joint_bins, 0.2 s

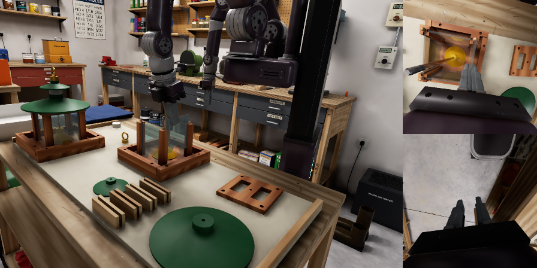R joints 2 29 51 95 3 5 -18, 362 -200 912, 0 0 -100, -22 98 0, 28. L joints 61 35 24 117 12 21 3, 190 387 969, -7 -29 -95, -97 24 0, 3. Torso joints 845. Base. Camera -225 1024 1175, 42 -85 -31, -88 -46 7

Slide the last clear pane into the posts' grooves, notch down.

128 128 128 128 128 128 128 77 128 140 133 119 133 120 122 0 128 128 128 128
